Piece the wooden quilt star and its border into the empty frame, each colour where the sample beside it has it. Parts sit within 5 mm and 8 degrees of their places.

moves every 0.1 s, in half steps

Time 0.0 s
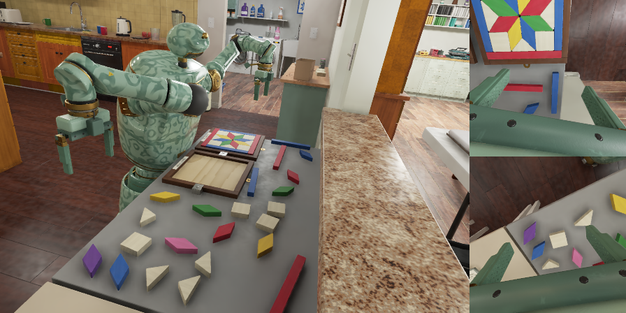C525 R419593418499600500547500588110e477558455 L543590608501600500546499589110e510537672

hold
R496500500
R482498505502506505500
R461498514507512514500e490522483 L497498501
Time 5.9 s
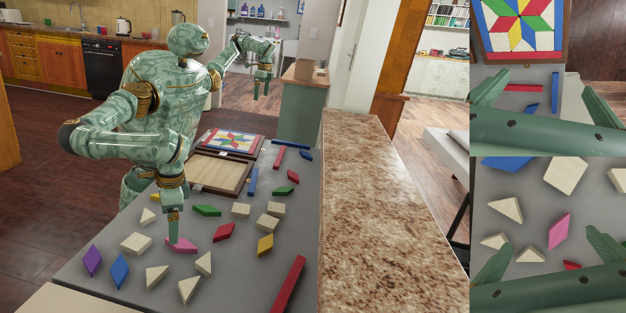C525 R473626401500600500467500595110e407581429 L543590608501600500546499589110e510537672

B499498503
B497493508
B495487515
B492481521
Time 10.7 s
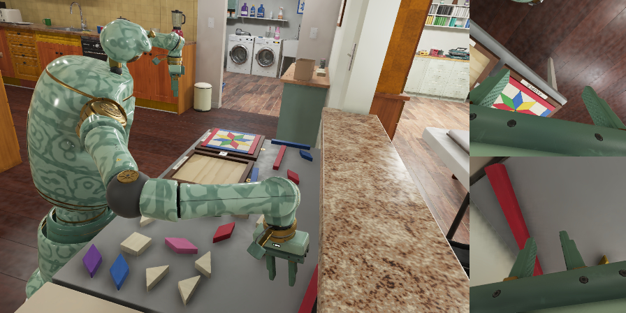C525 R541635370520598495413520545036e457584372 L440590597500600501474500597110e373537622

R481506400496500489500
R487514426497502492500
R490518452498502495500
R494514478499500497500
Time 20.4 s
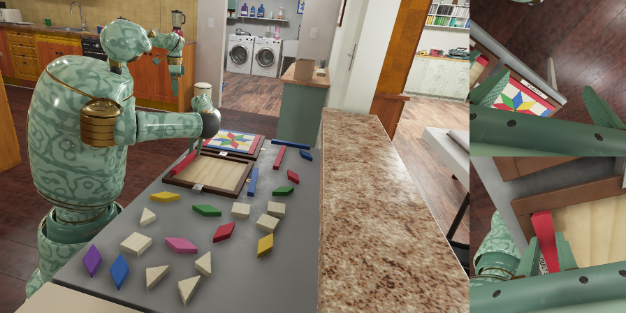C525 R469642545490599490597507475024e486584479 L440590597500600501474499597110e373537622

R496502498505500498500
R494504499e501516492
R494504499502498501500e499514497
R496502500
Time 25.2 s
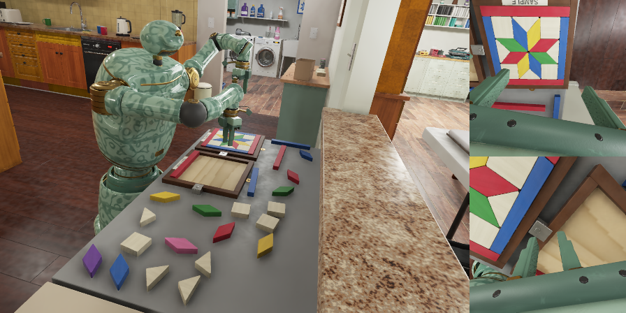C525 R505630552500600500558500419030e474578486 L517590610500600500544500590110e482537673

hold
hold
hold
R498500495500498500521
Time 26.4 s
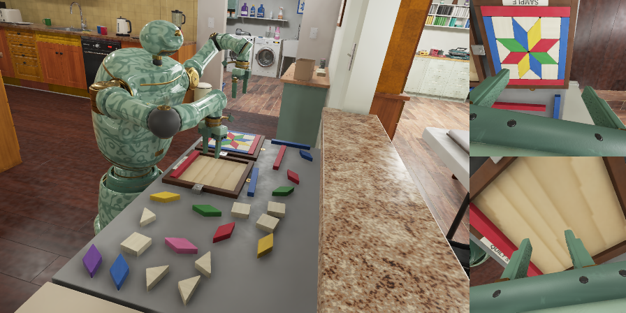C525 R488630517500600500582500443051e458575454 L517590610500600500544500590110e482537673

R440500378499466502500
R441498380499466502500
R441498380500466500500
R441500380500468500500
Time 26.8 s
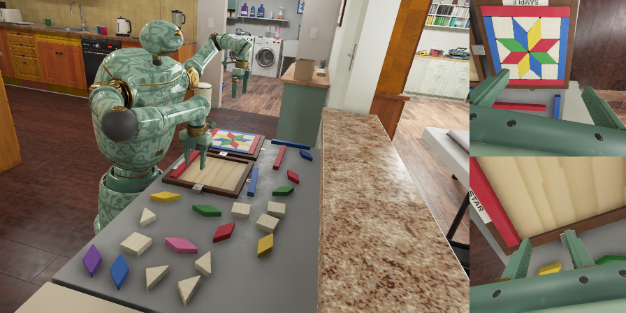C525 R475630490501600500594499466051e433572435 L516590610501600500544500590110e482537674

R441498380499468502500
R441498380499468502500
R441500380500466500500
R441500380498466499500
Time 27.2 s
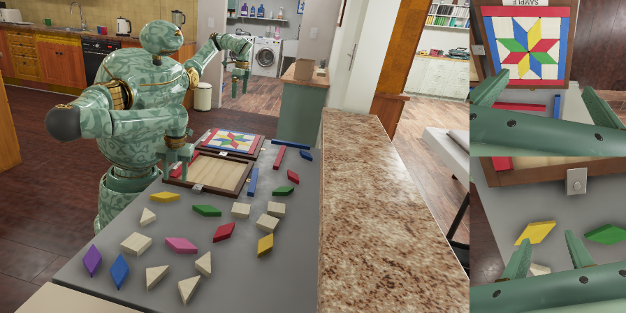C525 R462630464501600500600499491051e402571427 L516590610501600500544500590110e482537673

R442502383497470501500
R446510389499474502500
R451522402500480500500
R463532425498488499500
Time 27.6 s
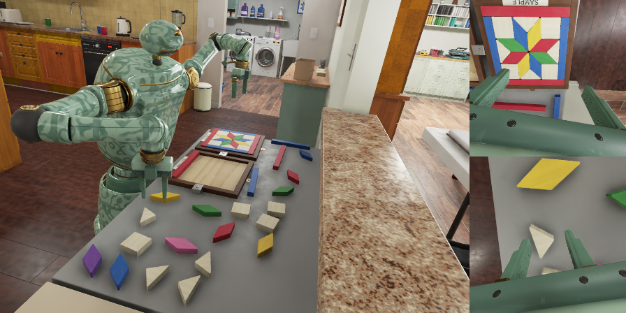C525 R451634441501600500600499508051e380574428 L516590610501600500544500590110e482537673

R475534452497494501500
R489526475
R498514490
R499504497
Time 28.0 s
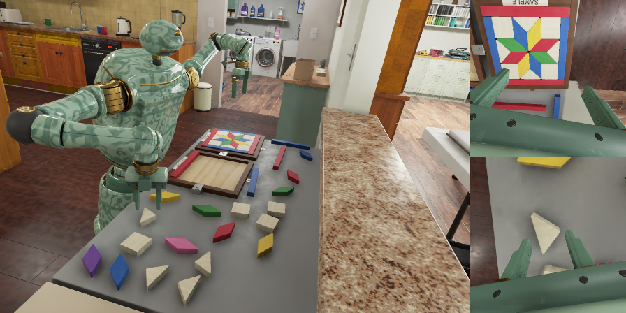C525 R450638437501600499599499510051e377576429 L516590610501600500544499590110e482537673

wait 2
R500500500
R500502500
R500512500
R502522501
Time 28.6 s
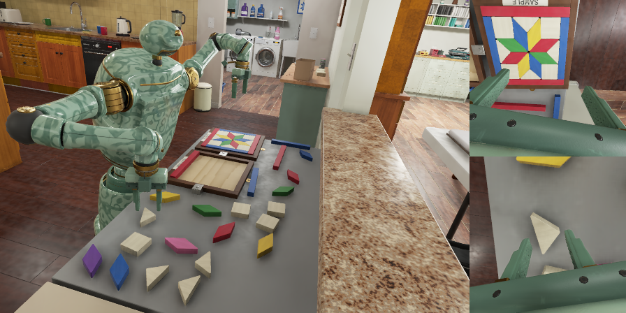C525 R450640437501600499599499510051e377576429 L516590610501600500544499590110e482537673

R502528501
R500526500
R500518500
R500508500501500498460
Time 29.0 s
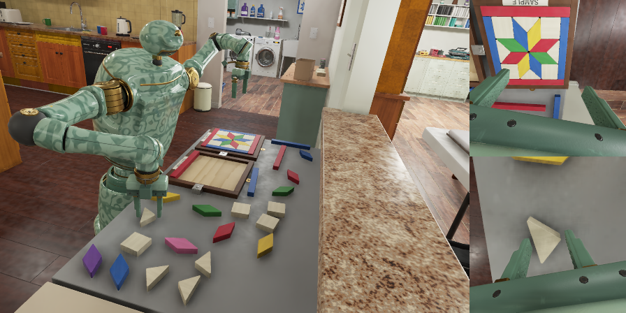C525 R450645437501600499599499510051e378577429 L516590610501600500544499590110e482537673

R500502500501500498460
R497500501500500500461
hold
R500498500
R500490500
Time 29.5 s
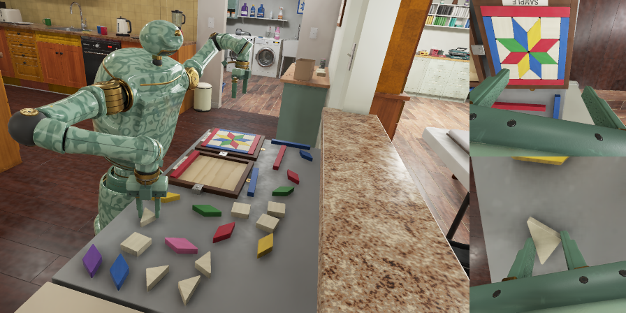C525 R450646437501600500599499510038e378577429 L516590610501600500544499590110e482537673

R499478502
R499454502
R502432505
R508436521502502501500
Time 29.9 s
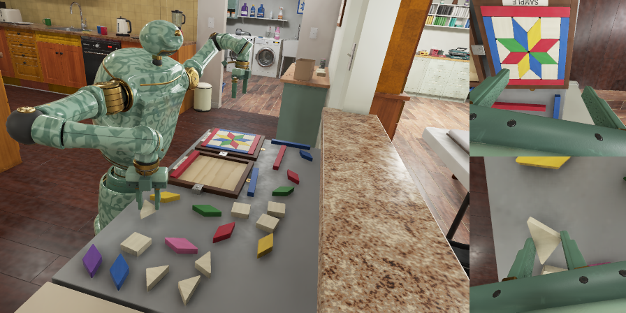C525 R450636437501600499599499510038e377576429 L516590610501600500544499590110e482537673

R517452540502506501500
R527472567500508500500
R534490587500512500500e561482490
R537498604500514500500
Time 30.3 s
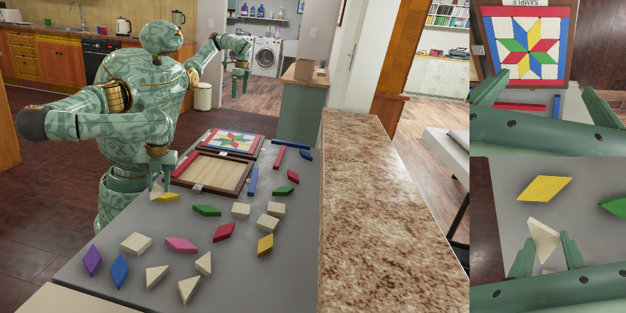C525 R456630451501600500600499504038e386573427 L516590610501600500544499590110e482537673

R540500614500514500500
R538500622500516500500
R535500620502516501500
R529500622503516499500
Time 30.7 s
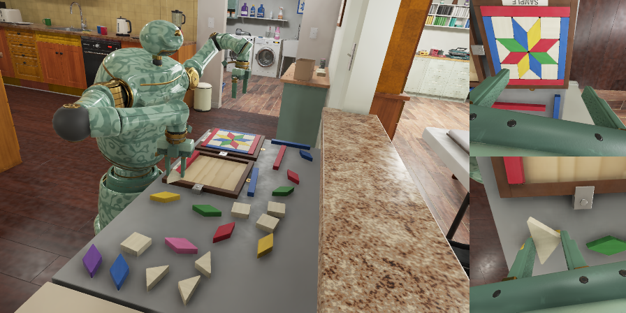C525 R463629473500600499600500493038e410571427 L516590610501600500544499590110e482537673

R528500626503516499500
R525500627500514500500
R524502624500514500500
R518512617503512499500
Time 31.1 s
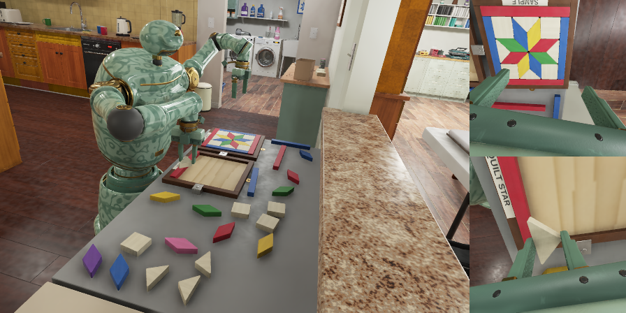C525 R469630504500600499598500480038e439572438 L516590610501600500544499590110e482537673

R513522604503510499500
R509530578
R505536553
R502528525501502498500
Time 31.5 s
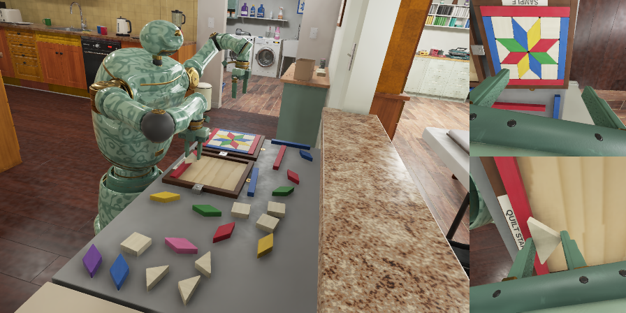C525 R471636522500600500597500476038e455578451 L517590610501600500544499590110e482537673

R500514509
R499504502
R500502500
hold
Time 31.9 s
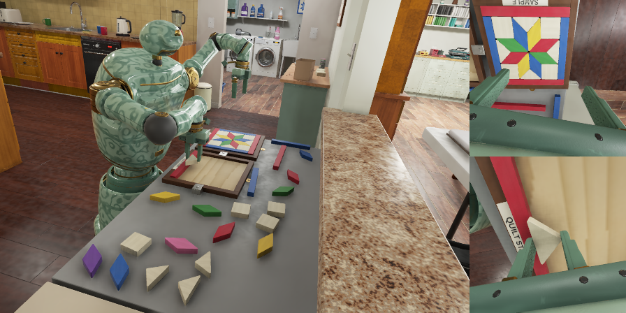C525 R472638523501600500597499475038e455580452 L516590610501600500544499590110e482537673

hold
hold
R502500501
R504504502
R503508503502500501500
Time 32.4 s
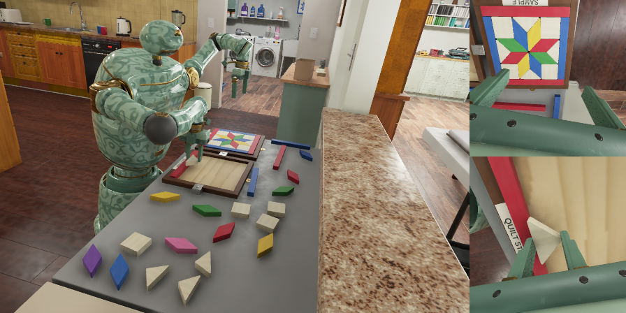C525 R472639523501600500597499475038e455580452 L516590610501600500544499590110e482537673

R499508502
R497508501
R496510500
R496510500
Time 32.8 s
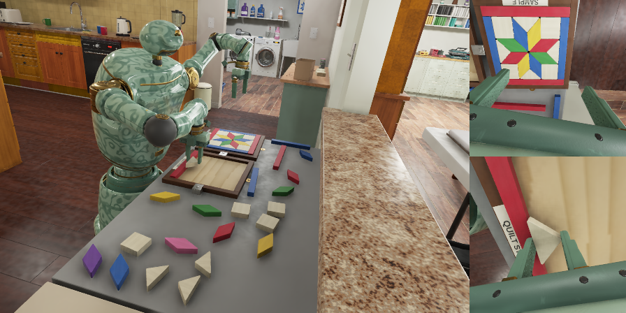C525 R472641523500600501597500475038e455582452 L516590610501600500544499590110e482537673

R497508501
R497506501
hold
hold
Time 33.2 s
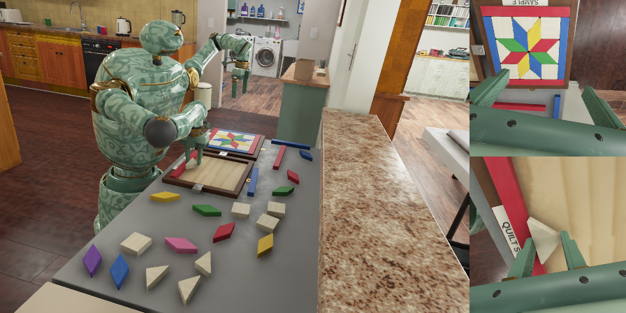C525 R472642523500600501597500475038e455582452 L516590610501600500544499590110e482537673

hold
R500498500500500500510
R500498500500500500506
hold
hold
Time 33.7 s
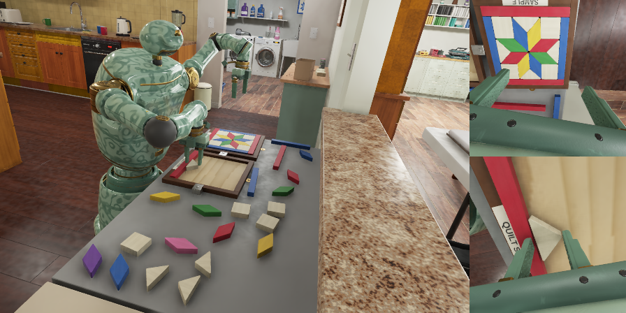C525 R472642523500600501597500475044e455582452 L516590610501600500544499590110e482537673

R498494499
R498486499
R500472491
R500454476
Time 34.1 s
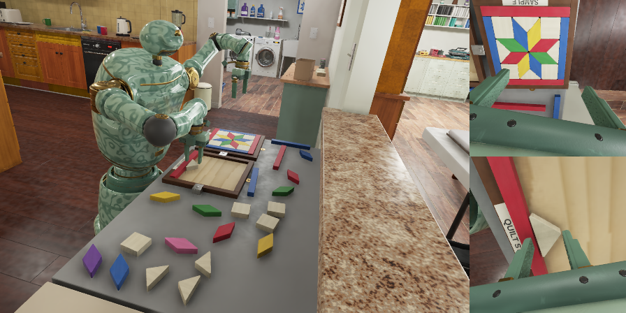C525 R472639523500600501597500475044e455580451 L516590610501600500544499590110e482537673

R498452451500502500500
R495464421500504500500
R494482399500506500507
R493494386500506500500
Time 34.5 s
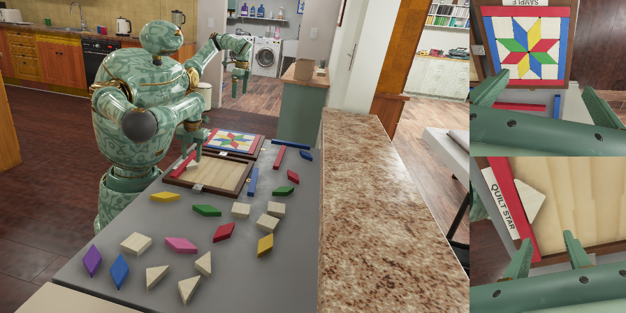C525 R471631506501600501596500472051e441574439 L516590610501600500544500590110e482537673

R493498377500506500500
R492500374499506502500
R493500377497506501500
R496500376497506501500
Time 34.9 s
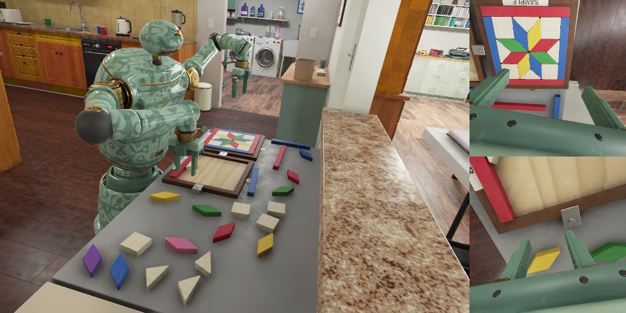C525 R470631479501600501595500468051e416572429 L516590610501600500544500590110e482537673

R496500376497506501500
R494500375498508499500
R494502375498508499500
R495500373497506501500
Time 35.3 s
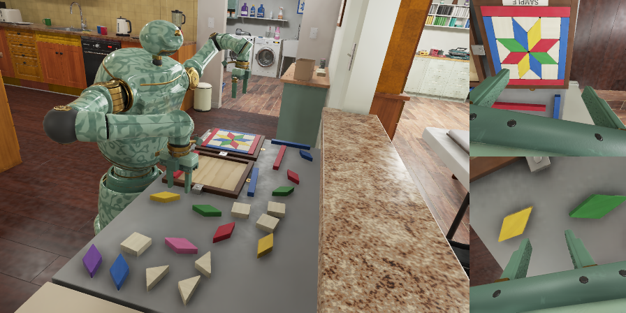C525 R469631452501600501593500463051e400572426 L516590610501600500544500590110e482537673

R495500373497506501500
R494500375498506499500
R495500373498506499500
R495500373497506501500
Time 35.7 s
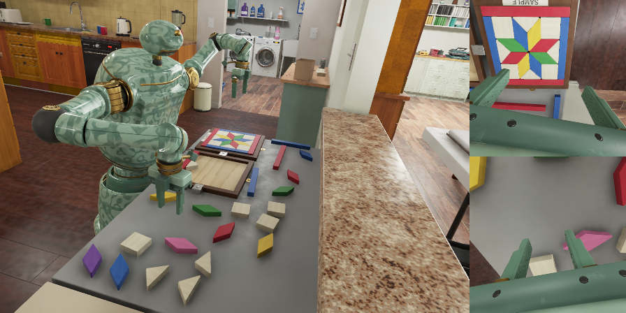C525 R468631424501600500591500459051e395573426 L516590610501600500544500590110e482537673

R496502374497506501500
R496502374497506501500
R495506378497506501500
R496516391498506499500
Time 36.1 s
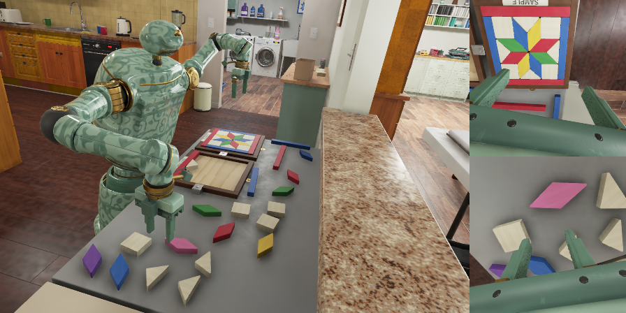C525 R467632396500600500589501455051e401573426 L516590610501600500544499590110e482537673

R496524411
R499530438
R500528465496500500500
R500518485
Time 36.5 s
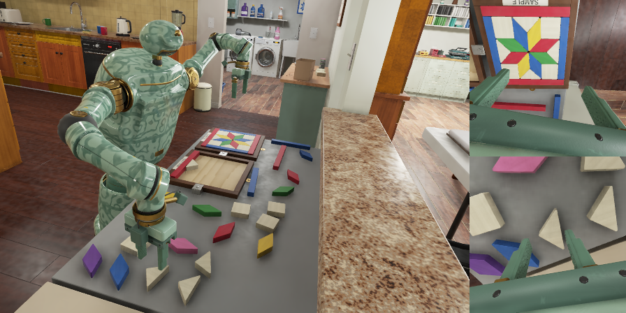C525 R466638382500600500588500453051e409575427 L516590610501600500544499590110e482537673

R500508496
hold
hold
hold
hold
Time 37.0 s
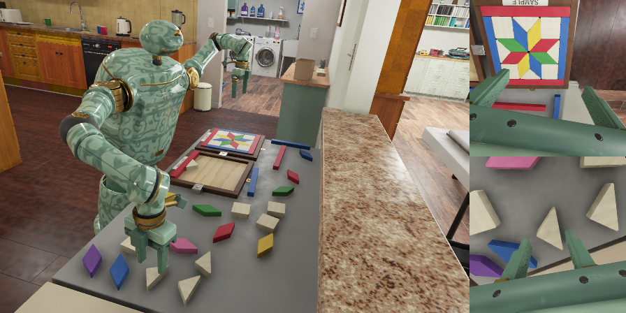C525 R466639381500600499589500453051e410576427 L516590610501600500544499590110e482537673

L503500503497500501500
L509502508494502499500
L516506514489502500500e496528518
L520510515486504502500e495534522
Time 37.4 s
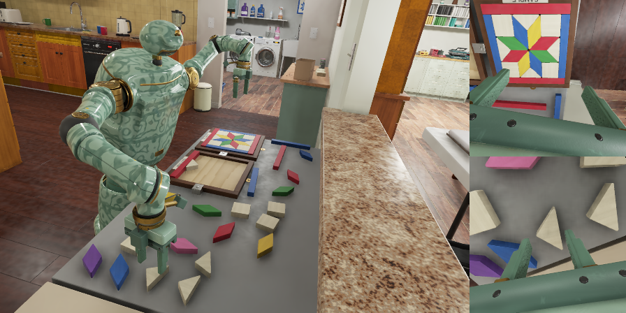C525 R466639381500600499588500453051e410576427 L519590611500600496544504590110e482541676

L526514516482506501500e498550525
L531522514478510501500e503566528
L533530510478514501500e509574524
L536540503476518500500
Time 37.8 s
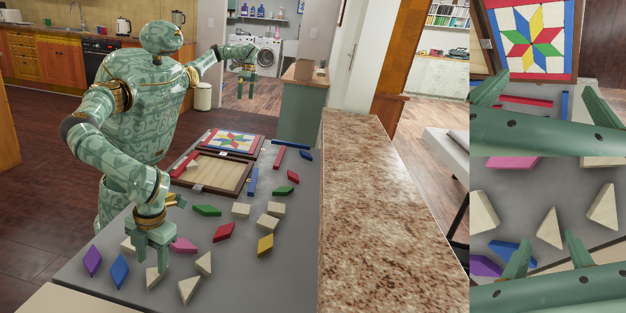C525 R466639381500600499588500453051e410576427 L525596614498598480551519584110e483555682

R500500500 L537548490476524500500e527590508
L537554475477530498500e539590495
L536558457479536497500e552588481
L534558438482542496500e562578464
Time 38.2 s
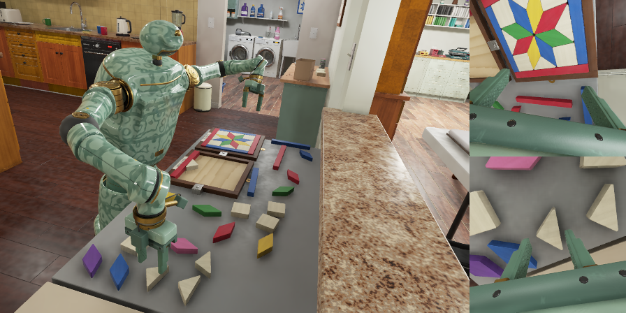C525 R466639381500600499588500453051e410576427 L534608609491593463569533565110e491575680

L529556423485548494500e568566449
L526552411489554491500e574552436
L521546402493558486500e578534423
L516536400499558482500e573516418
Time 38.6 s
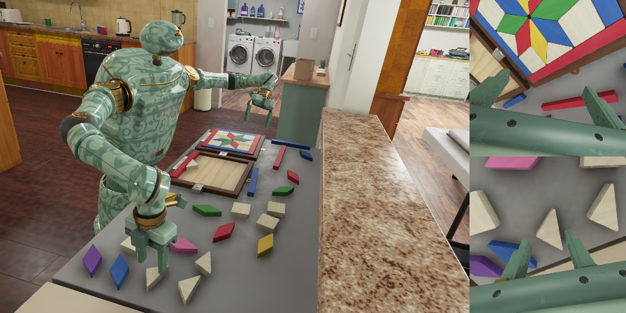C525 R467639381500600499588500453051e410576427 L540620589480590462590532529110e508587666

L511528405504558480500e566500415
L510522413508558477500e561484411
L512514422513554475500e552470416
Re502494501 L515508437516548474500e542462420
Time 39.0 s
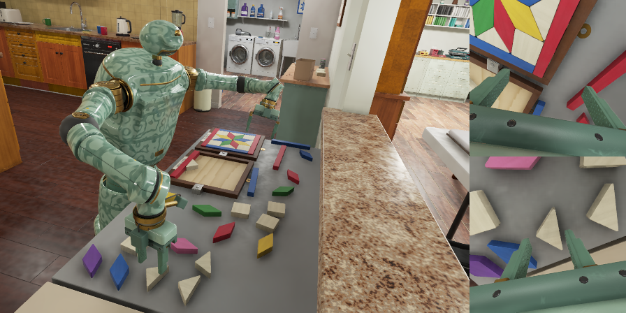C525 R466639381500600499588500453051e410576427 L543625570481596477598517488110e521584646

L516502448516544474500e531458429
L515498461517538477500e522458440
L517496472515532480500e516462448
L515492480514526484500e509466460
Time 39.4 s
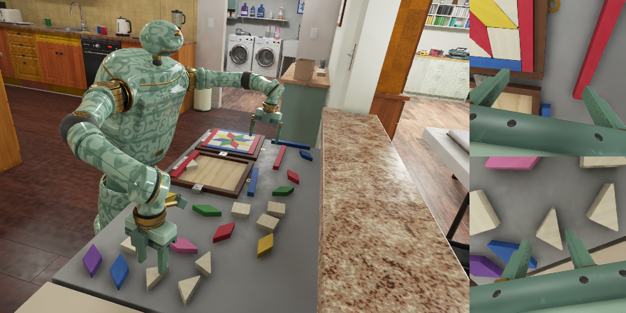C525 R466639381500600499588500453051e410575427 L547625560493600494591504460110e527575632

L510492487510518487500e505474474
L508494492506510492500e503484484
hold
L500498500501500498500
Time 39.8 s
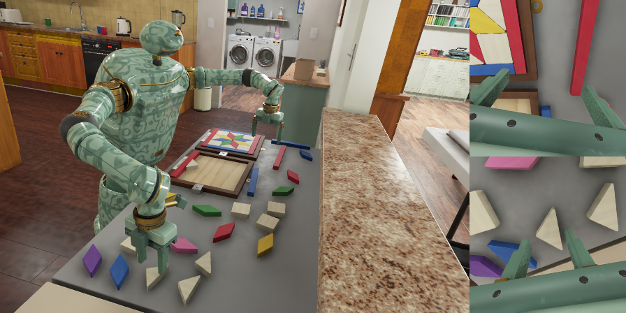C525 R467639381500600499588500453051e410575427 L549624558499600500587501451110e527571627

hold
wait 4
L497498501
hold
hold
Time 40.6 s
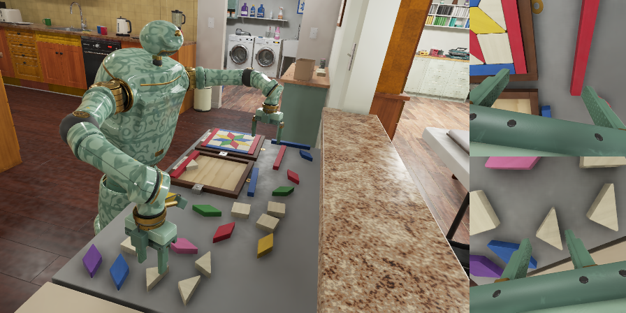C525 R466639381500600499588500453051e410575427 L549624558500600500588500452110e527571627

L508502497500496500460
L519510491500492500460
L540530478500484500460
L560546467501478498466
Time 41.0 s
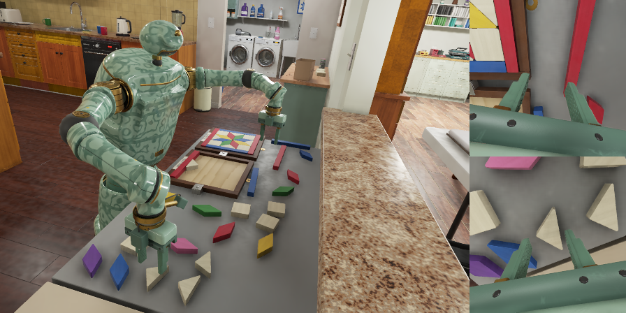C525 R466639381500600499588500453051e410575427 L554627556500600500591500458049e528572623

L562552468501478498500
L550550476501480498500
L530536487
L511520494499496497500
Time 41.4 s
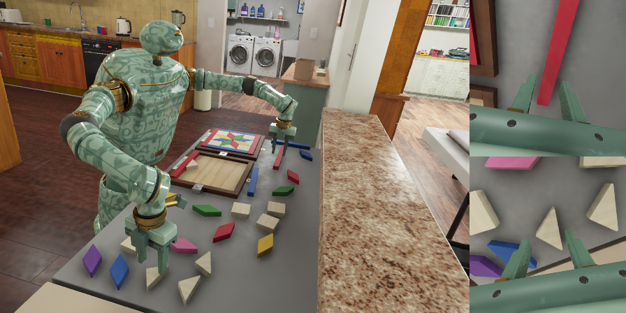C525 R467639381500600499588500453051e410575427 L564637550500600501596501470036e529578613

hold
hold
hold
L500512500
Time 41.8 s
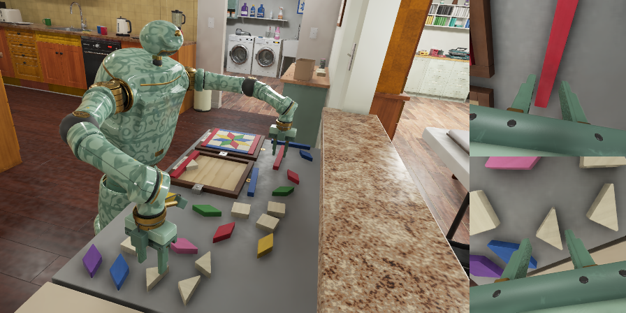C525 R466639381500600499588500453051e410575427 L565638550501600501596500471036e529579613

L500524500
L499528502
L499526502
L499518502501500498500
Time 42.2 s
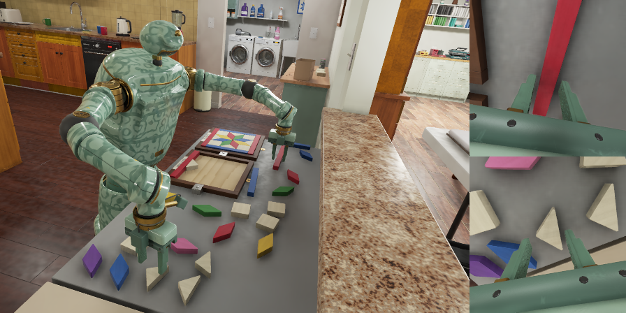C525 R466639381500600499588500453051e410575427 L565644550501600501596500471036e529582612

L498508499501500498464
L498502499
hold
hold
L499498502
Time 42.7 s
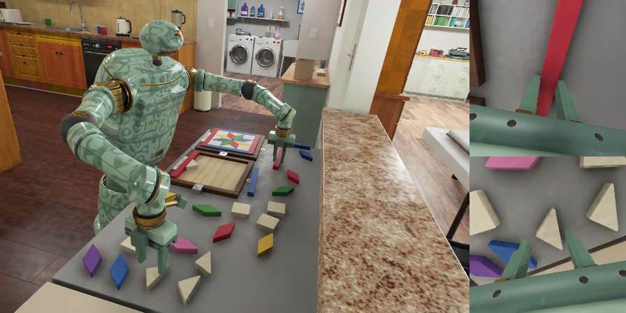C525 R466639381500600499588500453051e410575427 L565645550502600501596499471023e529583612

L499490502
L500476500
L500452500
L496434498
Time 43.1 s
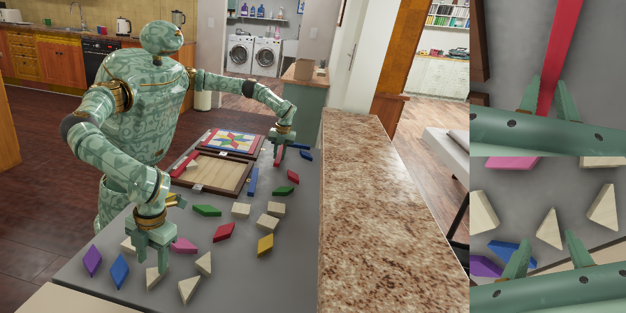C525 R467639381500600499588500453051e410575427 L565640550502600501596499471023e529580613

L488438488
L474454475
L456476452502500501500
L438492433
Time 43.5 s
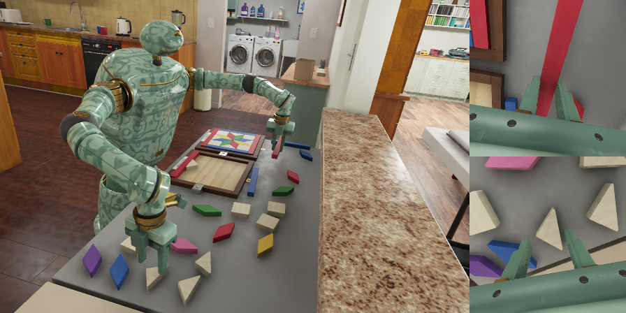C525 R466639381500600499588500453051e410575427 L559630544502600502596499471023e529574609

L424498419
L417498411500498500500
L414498408503498499500e483484420
L415498410e478486416
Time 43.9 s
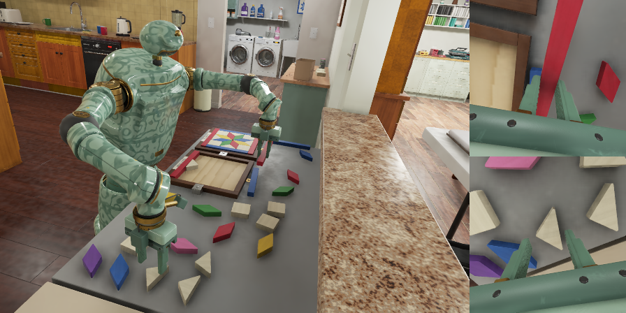C525 R466639381500600499588500453051e410575427 L544630527502600503596499472023e526572594

L414498408e471490413
L418502409500498500500
L423508416
L430518426500500500500
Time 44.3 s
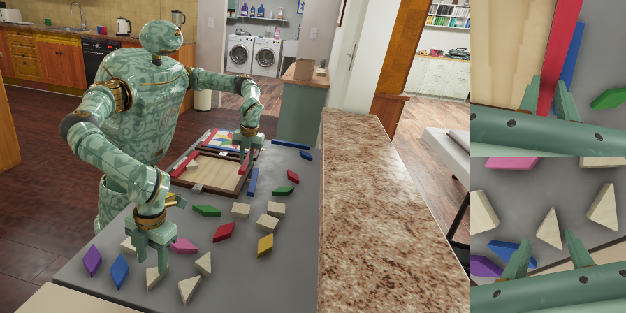C525 R466639381500600499589500453051e410575427 L524631505503600504596499473023e518571575

L449526447
L469528467
L485520485500500500500
L495510496
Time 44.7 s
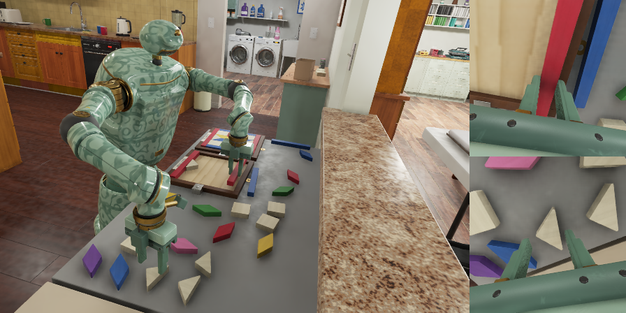C525 R467639381500600499589500453051e410575427 L516637496503600504596499473023e513575566

hold
L499500502
hold
hold
L499500502
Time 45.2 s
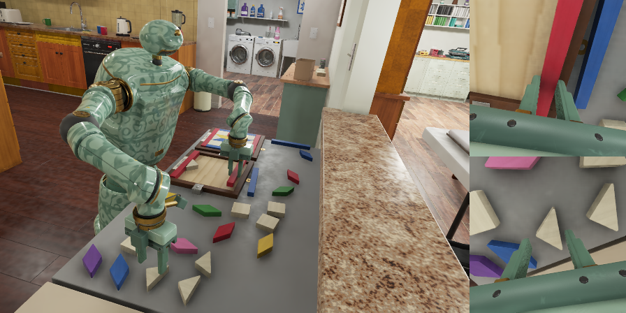C525 R466639381500600499588500453051e410575427 L516638496503600504596499473023e512575566

L501504503
L502508501
L502508501
L500508500
